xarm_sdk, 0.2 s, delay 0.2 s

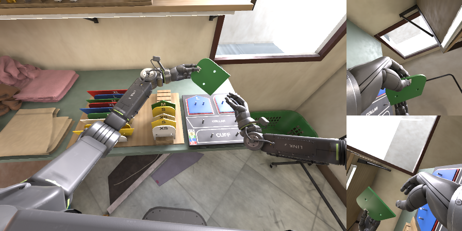R 568 -199 183, 55 78 30, 83 -53 -16, 24, tips 13 21 105, 18 58 105, 3 58 105, -11 58 102, -23 60 92. L 636 -55 267, -27 -93 24, -91 33 26, 0, tips 13 -34 104, 20 -44 105, 5 -44 104, -8 -35 47, -18 -35 43. Base. Head 4 51. Camera 130 4 582, 63 5 -78, 8 -100 0
right.set_servo_cartesian([568.1, -199.4, 182.9, -27.9, -70.2, -96.0])
right.set_gripper_position(252)
right.move_thumb(12.6, 21.1, 104.8)
right.move_index(17.8, 57.5, 105.4)
right.move_middle(3.4, 57.8, 105.1)
right.move_ring(-10.7, 58.4, 102.3)
right.move_little(-23.4, 59.9, 91.8)
left.set_servo_cartesian([636.1, -54.6, 267.1, 47.5, -69.2, 24.4])
left.set_gripper_position(0)
left.move_thumb(12.7, -33.7, 103.9)
left.move_index(19.9, -43.7, 105.0)
left.move_middle(5.0, -44.2, 104.5)
left.move_ring(-8.0, -35.5, 47.3)
left.move_little(-18.2, -35.5, 42.6)
base.move(0.0, 0.0, 0.0)
head.move(4.4, 51.0)

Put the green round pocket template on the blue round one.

right.set_servo_cartesian([568.6, -175.8, 198.0, -3.8, -70.8, -113.9])
right.set_gripper_position(248)
right.move_thumb(12.7, 20.9, 104.8)
right.move_index(17.8, 57.2, 105.4)
right.move_middle(3.4, 58.1, 105.0)
right.move_little(-23.4, 60.0, 91.8)
left.set_servo_cartesian([635.9, -54.5, 267.4, 47.3, -69.1, 24.6])
left.move_thumb(18.9, -68.9, 81.6)
left.move_index(15.0, -25.7, 95.0)
left.move_middle(3.9, -28.3, 94.8)
left.move_ring(-9.0, -36.5, 46.3)
left.move_little(-17.7, -34.6, 43.3)
base.move(0.0, -0.1, 0.0)
head.move(4.5, 51.0)
